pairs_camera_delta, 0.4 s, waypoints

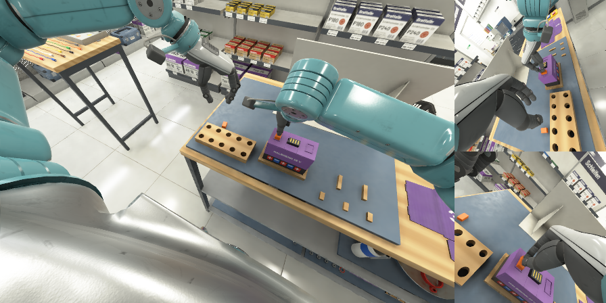R 152 -60 457, 0 57 82, 47 -73 50, 0, tips 15 42 124, 16 53 125, 7 44 70. L -22 -144 428, 0 57 82, -99 10 -7, 32, tips 15 -23 124, 24 -71 126, 7 -71 126. Base. Camera 478, 0 -57 -82

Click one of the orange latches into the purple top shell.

R: position x=+0 y=+9 z=+13 rotation rx=-0.3 ry=+0.3 rz=-0.2 thumb thumb_x=+1 thumb_y=+8 thumb_z=-2 index index_x=+1 index_y=-7 index_z=-2 middle middle_x=+0 middle_y=+0 middle_z=-4 | L: position x=+0 y=+0 z=+1 grip=+1 thumb thumb_x=+0 thumb_y=+1 thumb_z=+0 index index_x=+0 index_y=-1 index_z=+0 middle middle_x=+0 middle_y=+0 middle_z=+0 | base forward=+0 left=+0 turn_left=+0.0
